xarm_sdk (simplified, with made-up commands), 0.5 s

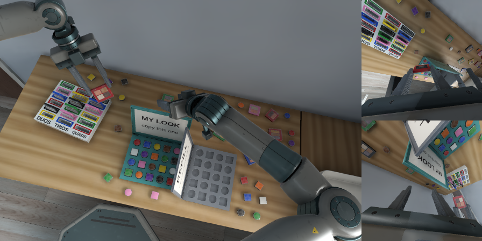R 628 -221 225, 43 46 -77, -53 83 20, 70. L 617 20 259, -27 -32 -91, 53 -84 14, 57. Camera 251 -254 978, 38 -2 -93, 14 -99 7
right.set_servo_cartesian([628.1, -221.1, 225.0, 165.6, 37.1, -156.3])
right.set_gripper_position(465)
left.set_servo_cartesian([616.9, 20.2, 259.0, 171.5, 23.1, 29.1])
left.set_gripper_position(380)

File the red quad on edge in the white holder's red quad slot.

right.set_servo_cartesian([682.4, -335.0, 181.4, 166.8, 20.4, -174.2])
left.set_servo_cartesian([576.1, 70.6, 211.4, 171.3, 11.0, 10.7])
left.set_gripper_position(341)
